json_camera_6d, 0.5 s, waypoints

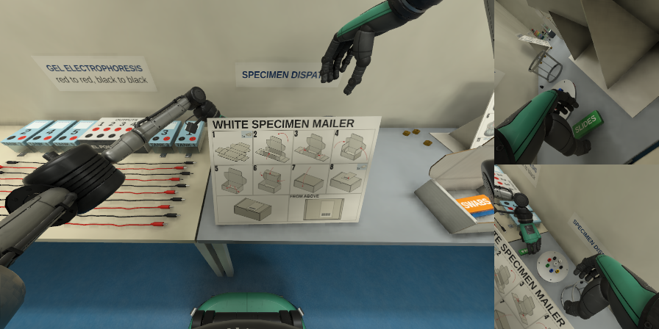R 201 -185 367, 0 69 72, -34 -68 65, 54, tips 15 12 124, 21 81 126, 4 81 125, -12 82 122, -28 84 109. L -54 -60 633, 3 61 79, -99 -6 9, 68, tips 15 -5 124, 21 -88 125, 4 -88 126, -12 -89 122, -27 -90 109. Base. Head 0 40. Camera 1297, 0 -68 -73
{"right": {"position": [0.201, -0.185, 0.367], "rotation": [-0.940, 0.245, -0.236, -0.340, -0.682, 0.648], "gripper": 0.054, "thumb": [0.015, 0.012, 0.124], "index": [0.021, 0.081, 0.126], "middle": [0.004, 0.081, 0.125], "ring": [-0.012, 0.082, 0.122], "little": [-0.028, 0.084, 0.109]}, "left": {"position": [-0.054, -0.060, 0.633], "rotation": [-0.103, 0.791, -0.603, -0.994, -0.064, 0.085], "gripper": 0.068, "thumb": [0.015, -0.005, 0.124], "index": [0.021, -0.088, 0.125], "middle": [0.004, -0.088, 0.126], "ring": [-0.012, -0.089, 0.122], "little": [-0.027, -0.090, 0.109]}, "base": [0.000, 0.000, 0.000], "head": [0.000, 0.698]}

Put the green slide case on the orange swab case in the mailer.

{"right": {"position": [0.200, -0.185, 0.367], "rotation": [-0.940, 0.245, -0.236, -0.340, -0.681, 0.648], "gripper": 0.054, "thumb": [0.015, 0.012, 0.124], "index": [0.021, 0.080, 0.126], "middle": [0.004, 0.080, 0.125], "ring": [-0.012, 0.082, 0.122], "little": [-0.028, 0.083, 0.109]}, "left": {"position": [-0.054, -0.035, 0.662], "rotation": [-0.111, 0.790, -0.603, -0.993, -0.071, 0.091], "gripper": 0.052, "thumb": [0.015, -0.014, 0.124], "index": [0.021, -0.081, 0.125], "middle": [0.004, -0.081, 0.125], "ring": [-0.012, -0.082, 0.122], "little": [-0.027, -0.084, 0.109]}, "base": [0.000, 0.000, 0.000], "head": [0.000, 0.697]}
